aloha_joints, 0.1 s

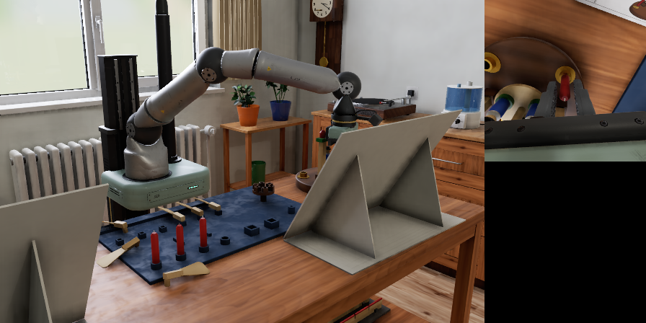R joints -8 52 38 60 -29 77 21, 630 288 82, -1 1 -100, 34 -94 -1, 24. Torso joints 436. Base. Camera 1387 -678 431, -75 61 -26, 63 77 -1
[-0.139, 0.904, 0.655, 1.051, -0.500, 1.343, 0.359, 0.21, 0.436, 0.000, 0.000, 0.000]

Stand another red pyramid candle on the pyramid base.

[-0.143, 0.893, 0.656, 1.028, -0.493, 1.372, 0.352, 0.21, 0.436, 0.000, 0.000, 0.000]
